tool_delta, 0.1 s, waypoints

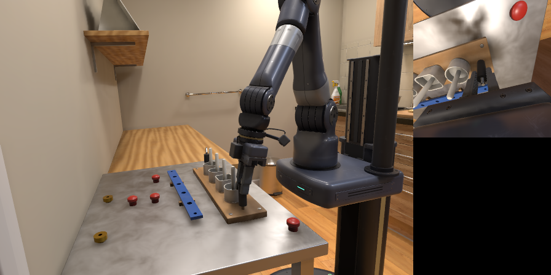R 78 262 616, -20 98 -5, 26 0 -96, 21. Base. Camera 342, -1 20 98, 100 6 0

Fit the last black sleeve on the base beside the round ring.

R502500508500500500479 B500500500
